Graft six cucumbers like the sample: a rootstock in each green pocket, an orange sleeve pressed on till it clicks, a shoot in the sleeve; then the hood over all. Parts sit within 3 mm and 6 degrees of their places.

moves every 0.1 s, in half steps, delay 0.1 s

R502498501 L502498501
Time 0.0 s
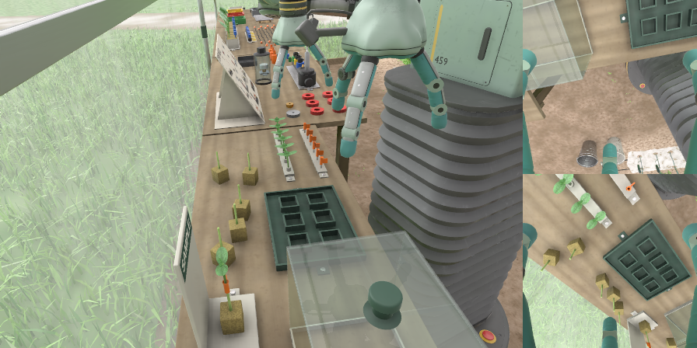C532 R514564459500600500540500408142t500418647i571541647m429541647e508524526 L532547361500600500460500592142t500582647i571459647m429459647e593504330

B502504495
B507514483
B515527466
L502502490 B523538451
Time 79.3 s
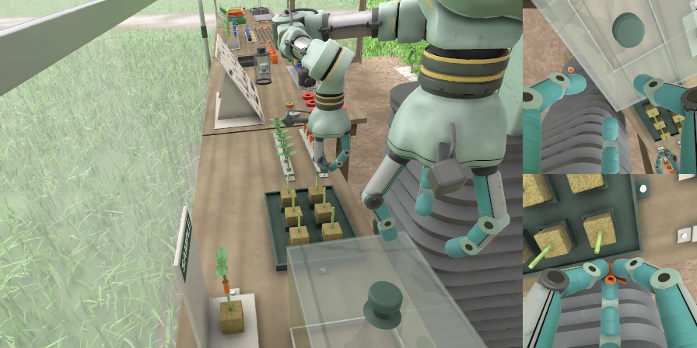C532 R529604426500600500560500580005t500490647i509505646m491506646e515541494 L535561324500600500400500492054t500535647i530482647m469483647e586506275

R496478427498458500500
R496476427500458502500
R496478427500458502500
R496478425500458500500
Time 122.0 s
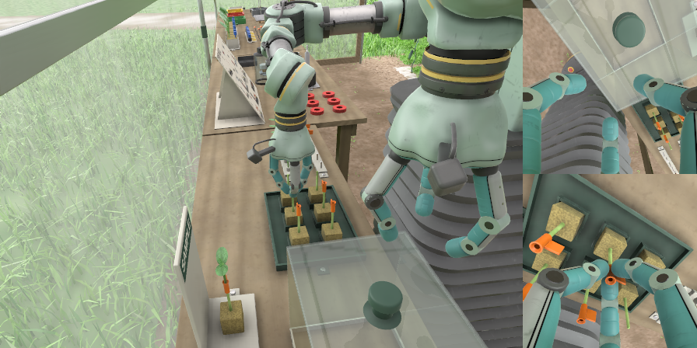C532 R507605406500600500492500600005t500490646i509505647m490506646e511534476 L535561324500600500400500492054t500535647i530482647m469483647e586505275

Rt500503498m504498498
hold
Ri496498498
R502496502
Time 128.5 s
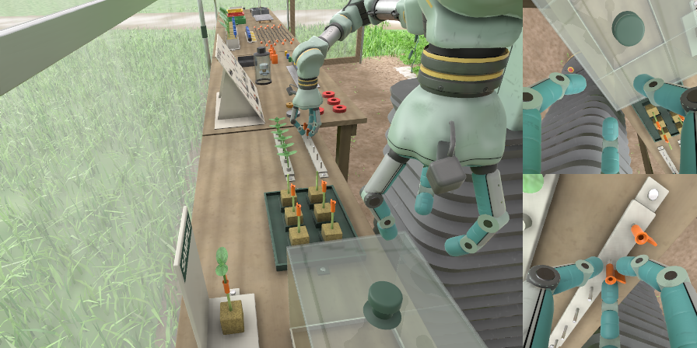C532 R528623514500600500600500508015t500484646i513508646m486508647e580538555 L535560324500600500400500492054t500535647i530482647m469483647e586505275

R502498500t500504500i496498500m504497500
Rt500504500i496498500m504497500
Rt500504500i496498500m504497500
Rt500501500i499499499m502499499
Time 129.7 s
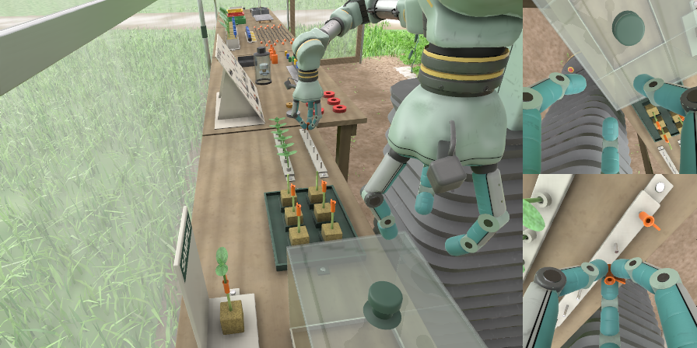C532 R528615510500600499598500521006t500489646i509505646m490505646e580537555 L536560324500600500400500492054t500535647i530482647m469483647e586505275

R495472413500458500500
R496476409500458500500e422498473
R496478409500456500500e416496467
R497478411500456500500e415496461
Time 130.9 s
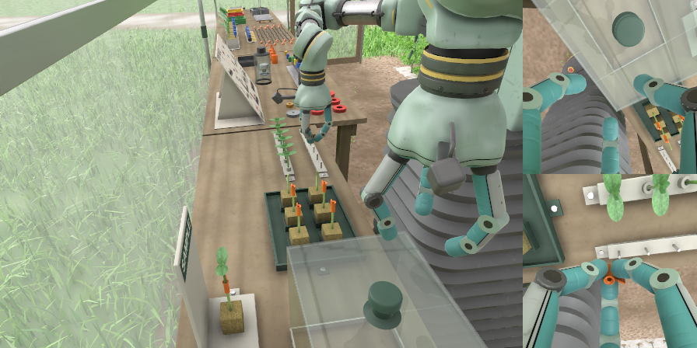C532 R525603461500600500551500586006t500489646i509505646m490505646e538536532 L535561324500600500400500492054t500535647i530482647m469483647e586505275

R495478411500458502500
R495478411498458500500
R495476411498458500500
R497478411498458500500
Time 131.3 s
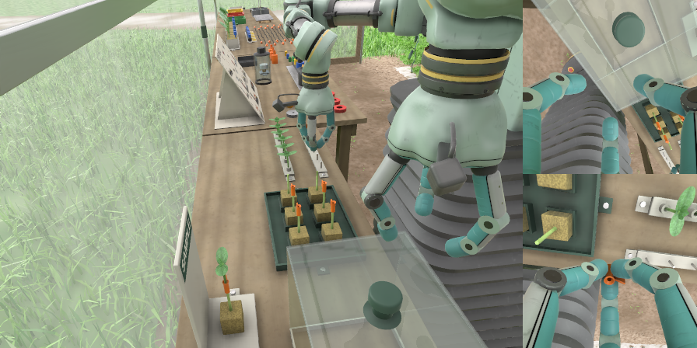C532 R524599444500600500526500596006t500489646i509505646m490505646e525534516 L535561324500600500400500492054t500535647i530482647m469483647e586505275

R497484413500458500500
R497492417500460502500
R499508442500466502500
R501522468498476500500
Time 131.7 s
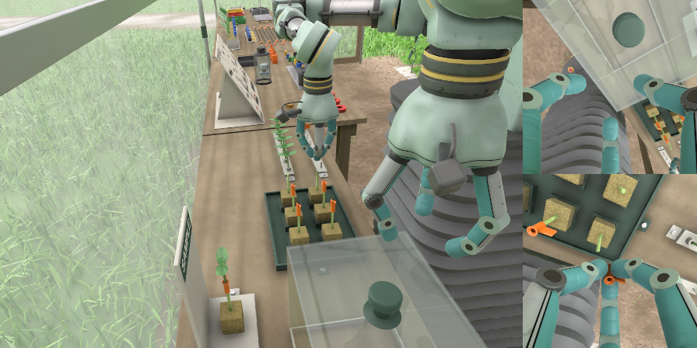C532 R523597428500600500500500600006t500489646i509505646m490505646e516531499 L535561324500600500400500492054t500535647i530482647m469483647e586505275

R501522492500486500500
R502510500
Rt500504498i495498498m505497497
hold
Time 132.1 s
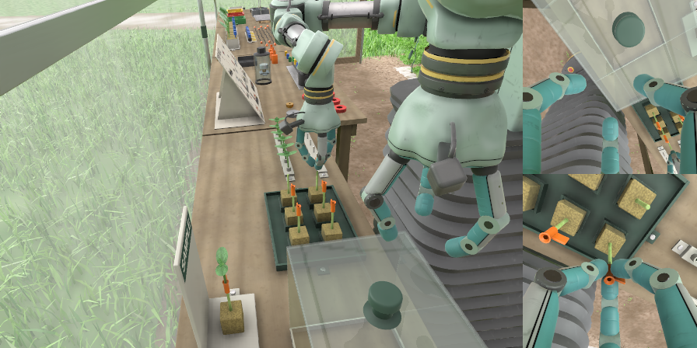C532 R523600426500600500491500600006t500489646i509505646m490505646e515532495 L535561324500600500400500492054t500535647i530482647m469483647e586505275

hold
R502498502
hold
R501500506
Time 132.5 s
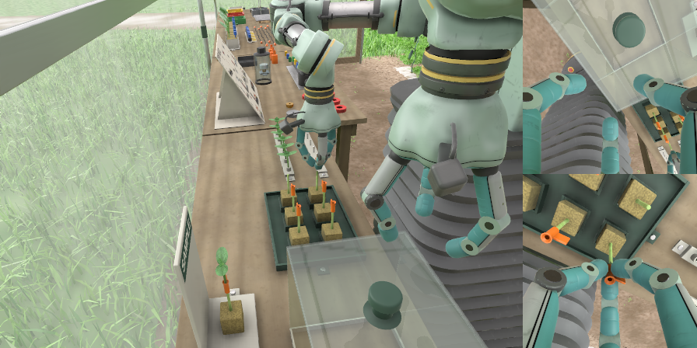C532 R523600425500600500491500600006t500489646i509505646m490505646e515532494 L535561324500600500400500492054t500535647i530482647m469483647e586505275

R503500506
hold
hold
hold
R502502500500502500500
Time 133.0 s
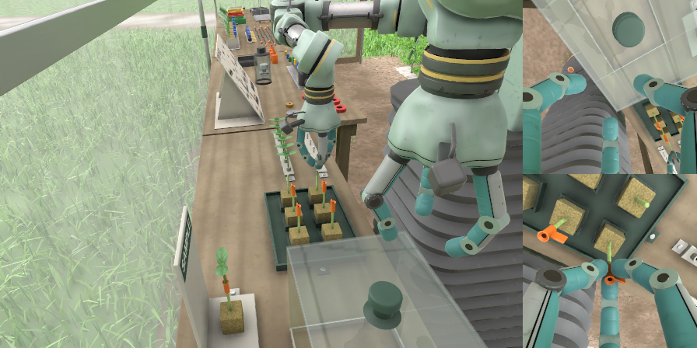C532 R523600426500600500491500600006t500489646i509505646m490505646e515532495 L535561324500600500400500492054t500535647i530482647m469483647e586505275

R500506500500504500500
R500510500
R502510502
R504510502
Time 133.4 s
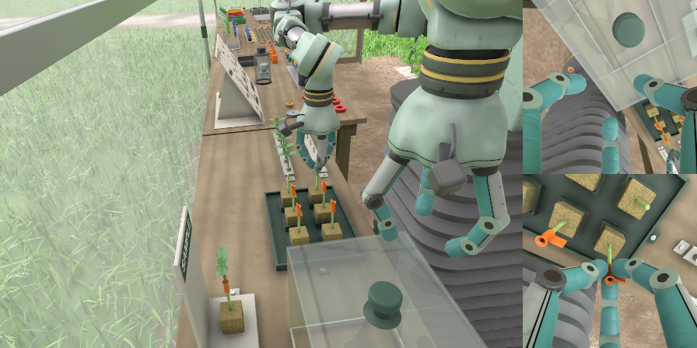C532 R523602426500600500493500600006t500489646i509505646m490505646e515533495 L535561324500600500400500492054t500535647i530482647m469483647e586505275

R504508502
R502508502
R502508502
R502508502
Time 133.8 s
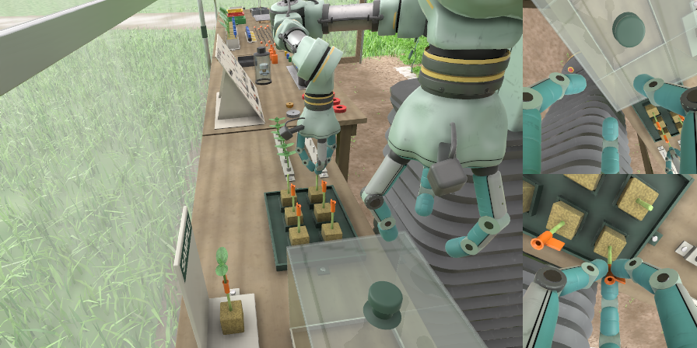C532 R523604426500600500493500600006t500489646i509505646m490505646e515534495 L535561324500600500400500492054t500535647i530482647m469483647e586505275

R502508502
hold
hold
hold
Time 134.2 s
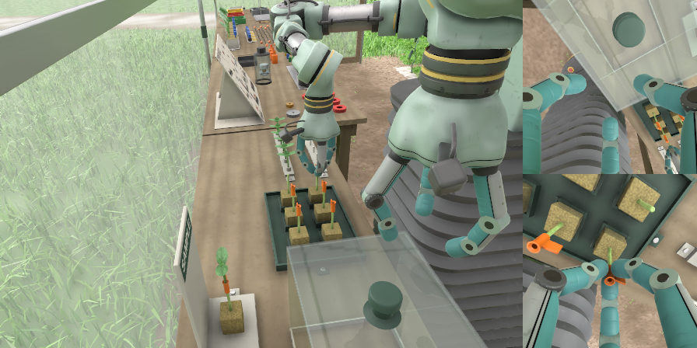C532 R523605426500600500493500600005t500489646i509505646m490505646e515535494 L535561324500600500400500492054t500535647i530482647m469483647e586505275

R502498502
R502494502
R502490502
R502488502
R502490502
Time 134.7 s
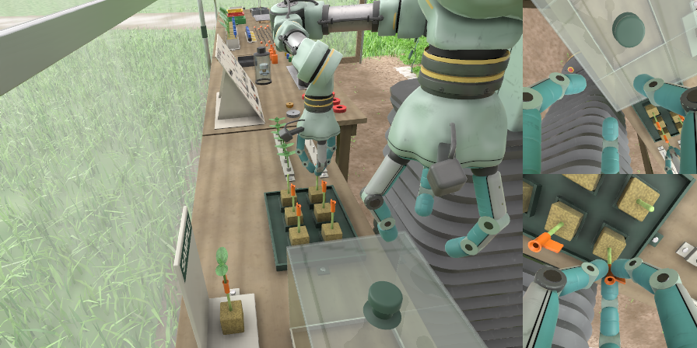C532 R523605426500600500493500600006t500489646i509505646m490505646e515535494 L535561324500600500400500492054t500535647i530482647m469483647e586505275

hold
hold
hold
R502500502
R502504500498502500500
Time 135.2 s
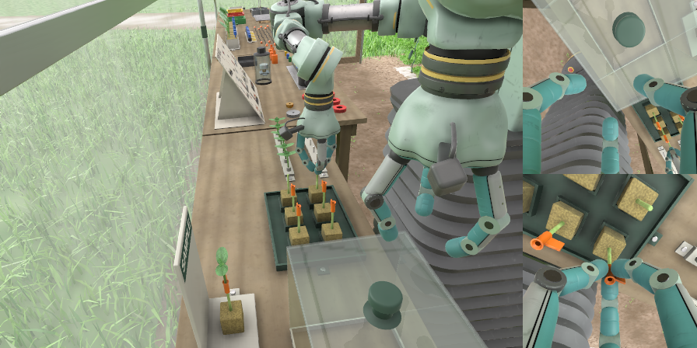C532 R523604426500600500493500600006t500489646i509505646m490505646e515534495 L535561324500600500400500492054t500535647i530482647m469483647e586505275

R502506500
R502506502
hold
hold
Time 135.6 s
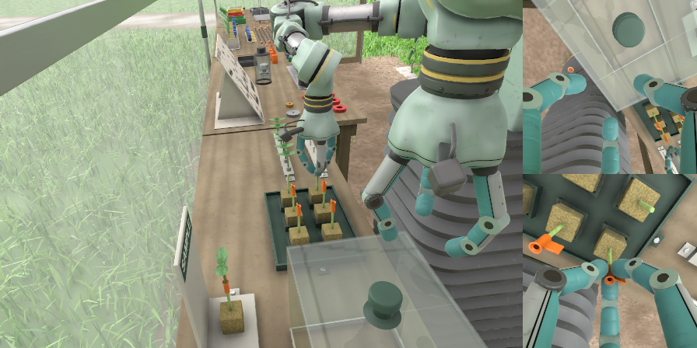C532 R523605426500600499494501600006t500489646i509505646m490505646e515536495 L535561324500600500400500492054t500535647i530482647m469483647e586505275

hold
Rt500502499i497499498m503499499
Rt500501500i499500500m501500500
Rt500498500i501501500m499501500
Rt500497500i503501500m498501500
Rt500496500i504502500m496502500
Rt500494500i506504500m495503500
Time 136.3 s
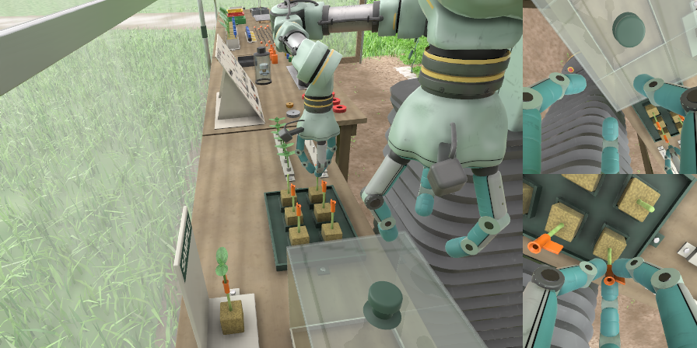C532 R523605426500600499494501600010t500487646i510506646m489506646e515536495 L535561324500600500400500492054t500535647i530482647m469483647e586505275

Rt500496500i505503500
Rt500497500
hold
hold
R502488502
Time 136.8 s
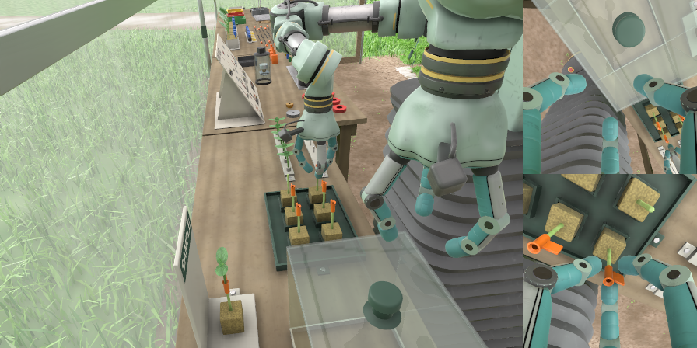C532 R523605426500600499494501600021t500482646i516509646m484509647e515536495 L535561324500600500400500492054t500535647i530482647m469483647e586505275

R502472502500502500500
R503452512500510500500
R503440532500524500500
R505446561500536500500
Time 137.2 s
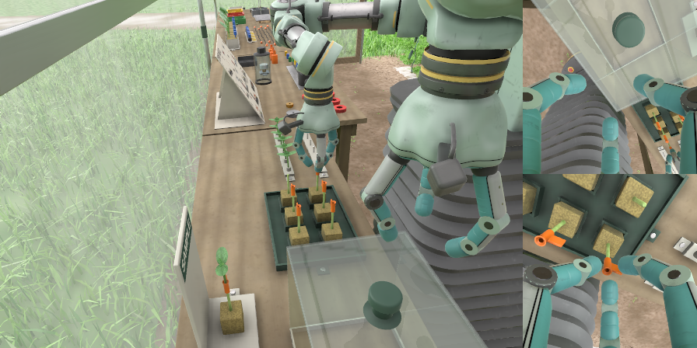C532 R523600427500600500498501600021t500482646i516509646m484509647e515533496 L535561324500600500400500492054t500535647i530482647m469483647e586505275

R505468589500544500500
R507494605500544500500
R507512611500544500500
R509520609500544500500
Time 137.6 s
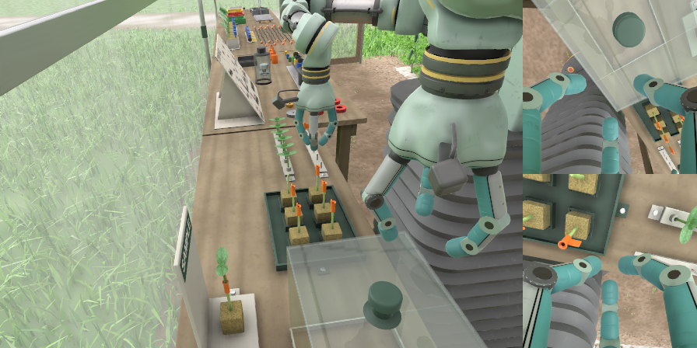C532 R524595442500600499524501597021t500482646i516509646m484509647e521530510 L535561324500600500400500492054t500535647i530482647m469483647e586505275

R509524607500544500500
R507524607502542500500
R507522607502542500500
R507522607500544500500
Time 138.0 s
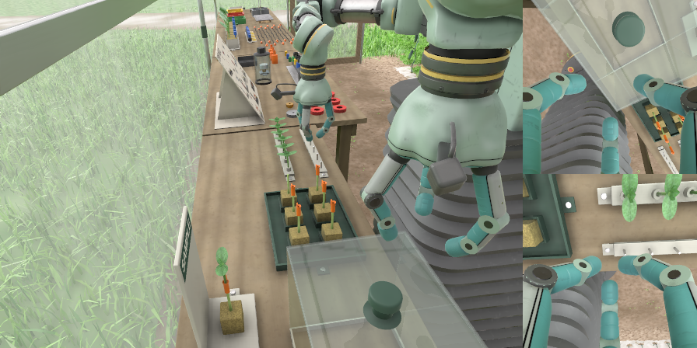C532 R525600462500600499550501587021t500482646i516509646m484509647e535533529 L535561324500600500400500492054t500535647i530482647m469483647e586505275

R507522607500544500500
R507522609500544500500
R507522609502542500500
R507522607500542500500
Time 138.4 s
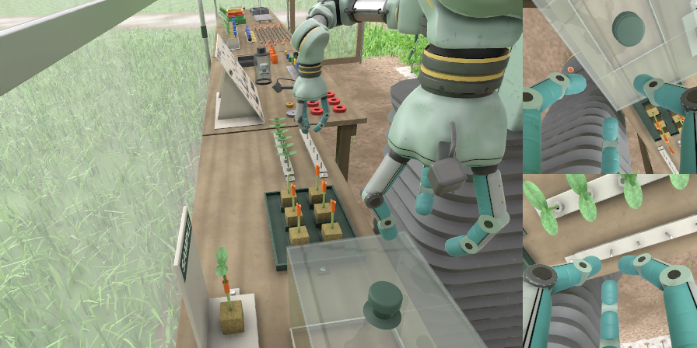C532 R526604482500600499572501569021t500482646i516509646m484509647e553536544 L535560324500600500400500492054t500535647i530482647m469483647e586505275

R507522607500542500500
R507522607500544500500
R507522607502544500500
R505522605502544500500
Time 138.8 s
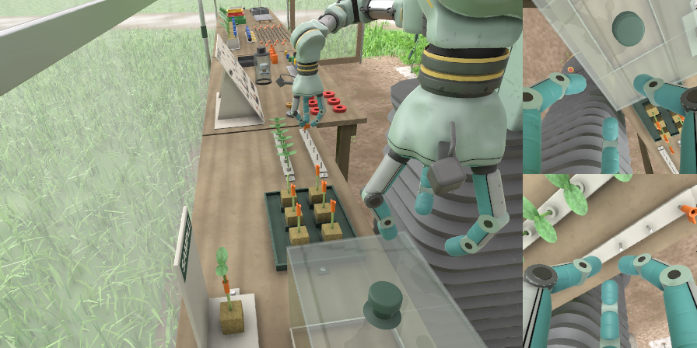C532 R526608500500600499587501550021t500482646i516509646m484509647e571536553 L535560324500600500400500492054t500535647i530482647m469483647e586505275

R505524605500542500500
R506530597500542500500
R507542585500542500500
R505550559502534500500
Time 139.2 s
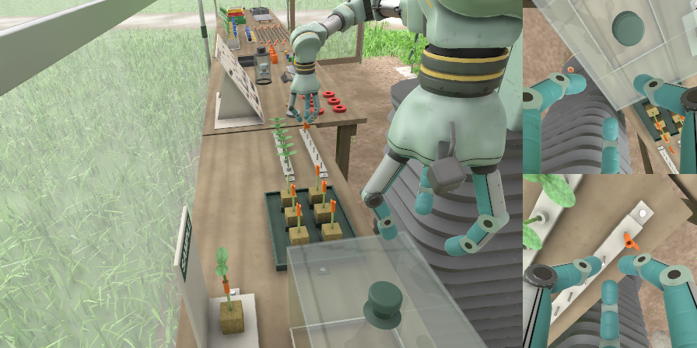C532 R527614521500600499598500521021t500482646i516509646m484509647e584536557 L535560324500600500400500492054t500535647i530482647m469483647e586505275

R503552530502520500500
R501540508
R502520498
hold
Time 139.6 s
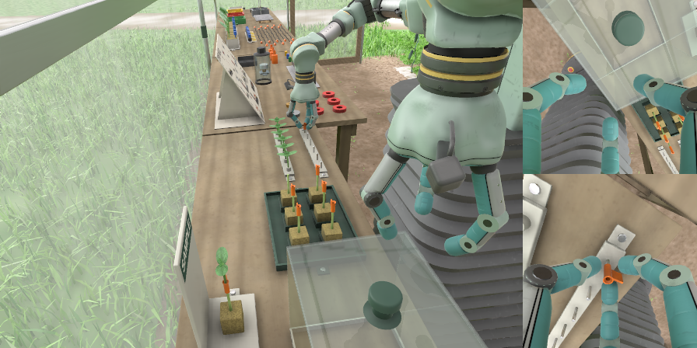C532 R527623527500600500600500508021t500482646i516509646m484509647e586537557 L535560324500600500400500492054t500535647i530482647m469483647e586505275

hold
hold
hold
hold
hold
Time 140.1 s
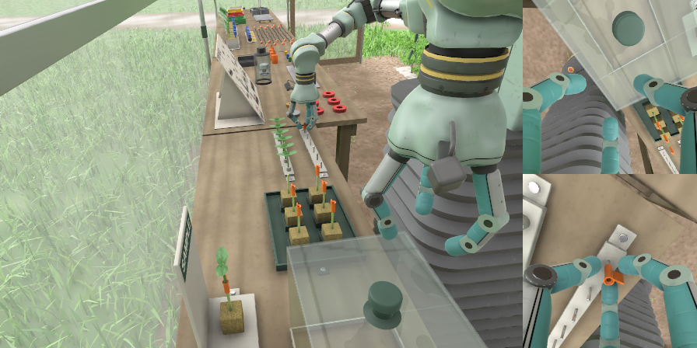C532 R528623527500600500600500509021t500482646i516509646m484509647e585537557 L535560324500600500400500492054t500535647i530482647m469483647e586505275

R500496496
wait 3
Rt500503500i497498500m504498500
Rt500504500i496498500
Rm504498500
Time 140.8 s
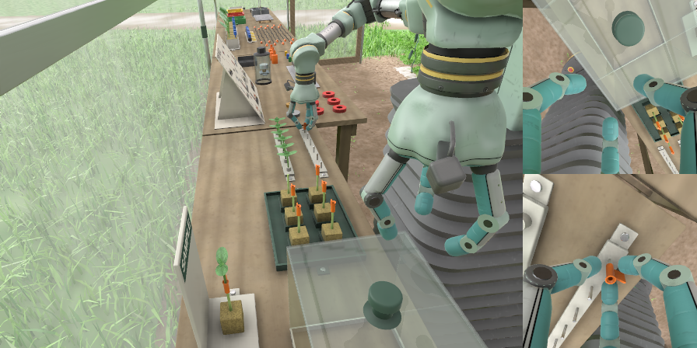C532 R527623526500600500600500509020t500482646i516509646m484509647e585537557 L535560324500600500400500492054t500535647i530482647m469483647e586505275

R502496500t500504500i496498500m505497500
Rt500504500i496498500
Rt500504500i496498500m505497500
Rt500504500i496498500m505497500
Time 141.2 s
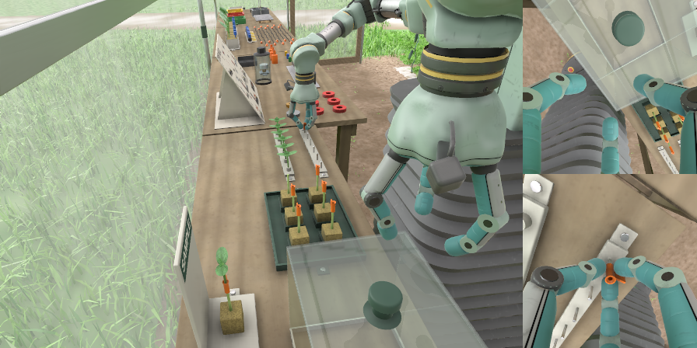C532 R527623526500600500600500509011t500487646i512507647m489506647e585537557 L535560324500600500400500492054t500535647i530482647m469483647e586505275

Rt500501500i499499499m502499499
Rt500503498i495497497m506497496
R502496500t500504497i494497496m506496495
R502484500m506497496
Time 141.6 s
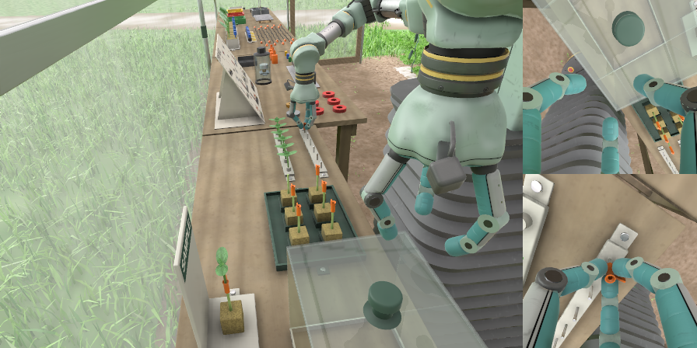C532 R527623526500600500600500509007t500488647i510506647m491505648e585537557 L535560324500600500400500492054t500535647i530482647m469483647e586505275

R500470496500496500500
R498456480500484502500
R493450459500470500500t500503499i495497498
R488454431500460500500
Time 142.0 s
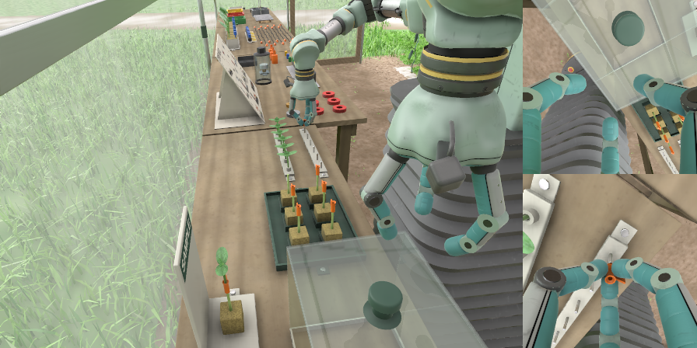C532 R527619525500600500599500512006t500489646i509505646m491505646e586536557 L535560324500600500400500492054t500535647i530482647m469483647e586505275

R481464410500458500500
R478472398500458500500e419502479
R479476394500458500500e410500472
R479476394500456500500
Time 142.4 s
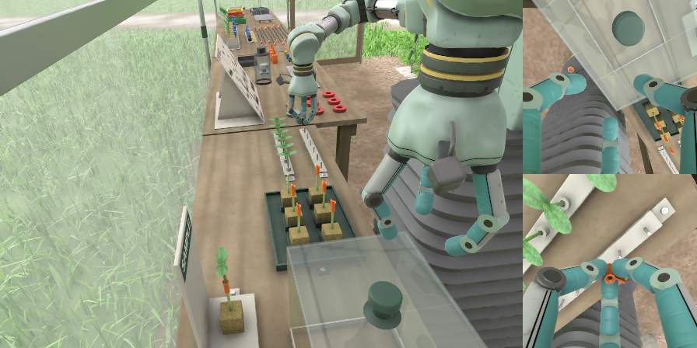C532 R524612511500600500593500537006t500489646i510505647m491505646e577537555 L535560324500600500400500492054t500535647i530482647m469483647e586505275

R481478394500458500500
R481476396500458500500
R479476396498458500500
R479476396498458500500
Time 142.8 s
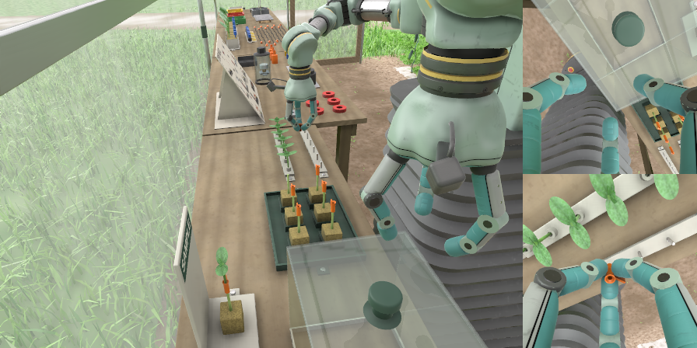C532 R520608494500600500582500558006t500489646i510505647m491505646e560537548 L535561324500600500400500492054t500535647i530482647m469483647e586505275

R479476394498458500500
R481476394500458500500
R481476394500458500500e408482420
R479476396500458502500t500504498i495497497m505497498
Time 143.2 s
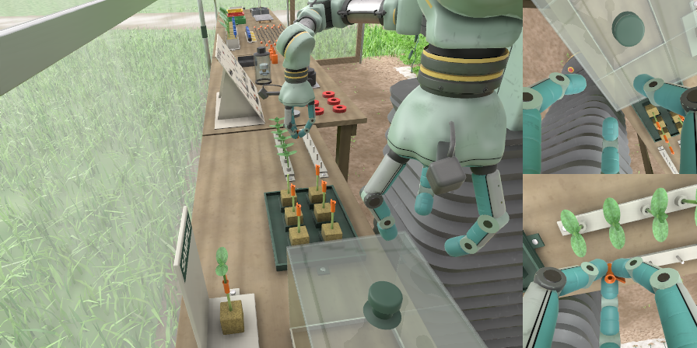C532 R516604472500600500560500580006t500489646i510505647m491505646e542536536 L535561324500600500400500492054t500535647i530482647m469483647e586505275

R479476396498458502500
R481476396498458500500
R479476396500458500500
R478478398500458500500
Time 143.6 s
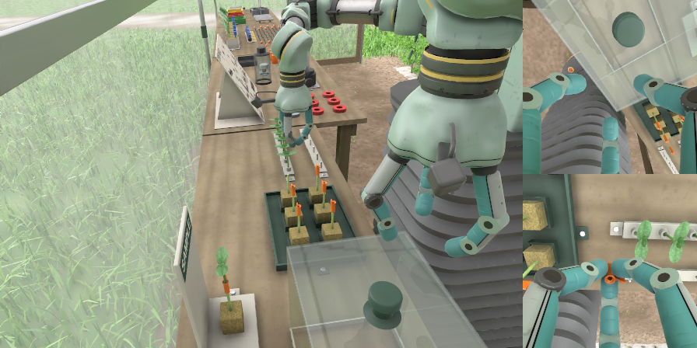C532 R512600452500600500536500593006t500489646i509505646m491505647e528532520 L535561324500600500400500492054t500535647i530482647m469483647e586506275

R480480398500458502500
R482484402498458502500
R483492410498460502500
R487510439498466500500
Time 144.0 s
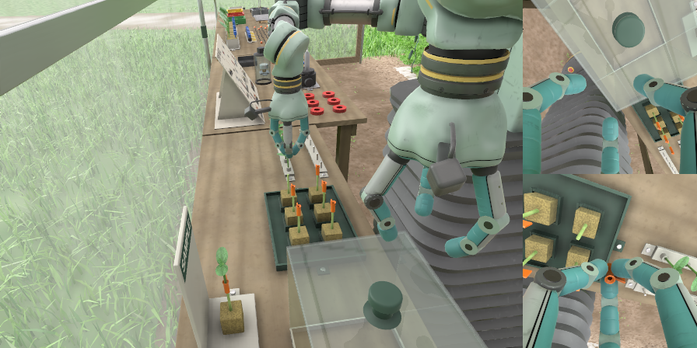C532 R508597435500600500513500599006t500489646i509505646m491505647e518529502 L535561324500600500400500492054t500535647i530482647m469483647e586506275

R495524467500476500500
R499522492500486500500
R502510500
hold
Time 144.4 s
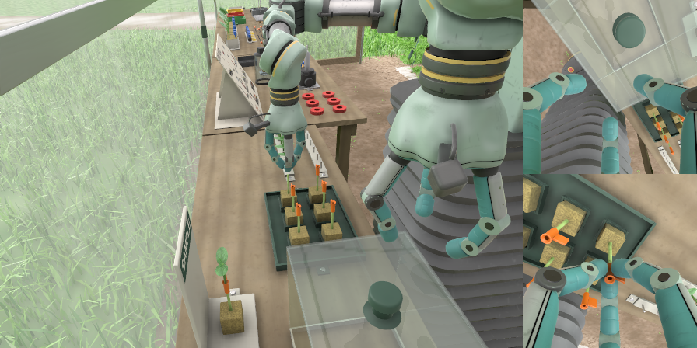C532 R506600424500600500492500600006t500489646i509505646m491505647e514530493 L535561324500600500400500492054t500535647i530482647m469483647e586506275

hold
hold
hold
hold
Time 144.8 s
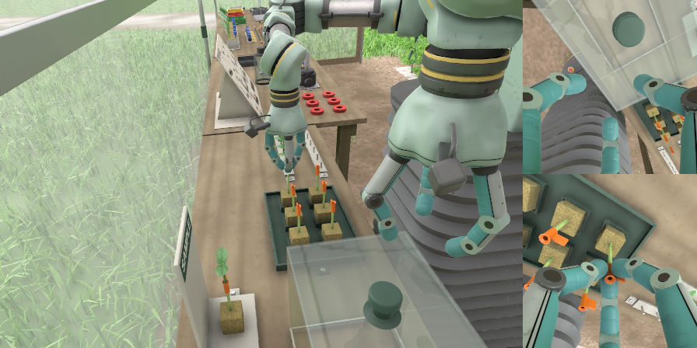C532 R506600424500600500492500600006t500489646i509505646m491505647e514530493 L535561324500600500400500492054t500535647i530482647m469483647e586506275

R502498504
R503498506
hold
hold
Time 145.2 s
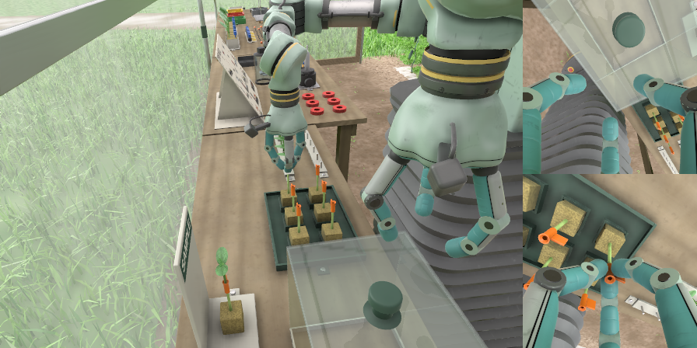C532 R506600424500600500492500600006t500489646i509505646m491505647e514530493 L535561324500600500400500492054t500535647i530482647m469483647e586506275

hold
R502502500
R504506500
R504510500
R504510502
